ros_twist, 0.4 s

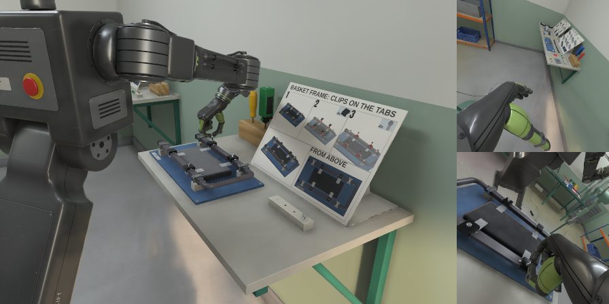R 510 -141 68, 0 0 -100, -77 64 0, 0, tips 18 35 107, 19 54 108, 6 44 65, -10 42 57, -21 41 52. L 333 481 368, 57 -50 -65, -45 -85 27, 96, tips 15 12 123, 21 -106 124, 4 -106 125, -13 -107 122, -28 -104 102. Base. Camera -515 -598 467, 87 33 -37, 36 -93 0

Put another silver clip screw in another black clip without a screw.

right_twist: {linear: {x: 0.000, y: 0.004, z: -0.009}, angular: {x: 0.00, y: 0.00, z: 0.00}}
right_gripper: {position: 0.000}
right_thumb: {thumb_x: 0.000, thumb_y: 0.000, thumb_z: 0.000}
right_index: {index_x: 0.000, index_y: 0.000, index_z: 0.000}
right_middle: {middle_x: 0.000, middle_y: 0.000, middle_z: 0.000}
right_ring: {ring_x: 0.000, ring_y: 0.000, ring_z: 0.000}
right_little: {little_x: 0.000, little_y: 0.000, little_z: 0.000}
left_twist: {linear: {x: 0.000, y: 0.000, z: 0.000}, angular: {x: 0.00, y: 0.00, z: 0.00}}
left_gripper: {position: 0.096}
left_thumb: {thumb_x: 0.000, thumb_y: 0.000, thumb_z: 0.000}
left_index: {index_x: 0.000, index_y: 0.000, index_z: 0.000}
left_middle: {middle_x: 0.000, middle_y: 0.000, middle_z: 0.000}
left_ring: {ring_x: 0.000, ring_y: 0.000, ring_z: 0.000}
left_little: {little_x: 0.000, little_y: 0.000, little_z: 0.000}
cmd_vel: {linear: {x: 0.000, y: 0.000}, angular: {z: 0.000}}
